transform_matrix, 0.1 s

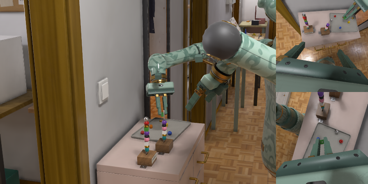R 527 -212 103, -15 44 -89, 95 32 0, 13. L 374 40 223, 48 -30 -83, -53 -85 0, 110. Camera 362 1358 617, 16 -95 -26, -99 -16 -2
right matrix: -0.288 0.946 -0.147 0.527 0.837 0.324 0.441 -0.212 0.465 0.004 -0.885 0.103; gripper: 0.013
left matrix: 0.702 -0.526 0.480 0.374 -0.434 -0.850 -0.297 0.040 0.564 0.000 -0.826 0.223; gripper: 0.110

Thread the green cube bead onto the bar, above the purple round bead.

right matrix: -0.161 0.984 -0.078 0.523 0.870 0.179 0.460 -0.179 0.467 0.007 -0.884 0.141; gripper: 0.009
left matrix: 0.702 -0.526 0.480 0.375 -0.434 -0.851 -0.297 0.040 0.564 0.000 -0.826 0.223
